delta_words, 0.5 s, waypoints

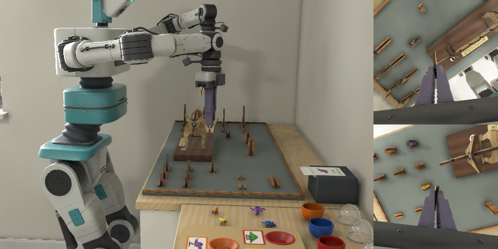R 80 294 1462, 0 100 0, 48 0 88, 5. L 85 185 1876, 0 100 0, -55 0 -84, 6. Base. Camera 466, 0 20 98, 100 -1 0

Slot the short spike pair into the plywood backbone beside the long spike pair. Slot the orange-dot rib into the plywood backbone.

R left 42 up 14 away 48 ccw 21 close 5 L left 36 down 31 near 68 ccw 21 close 5 B500500500
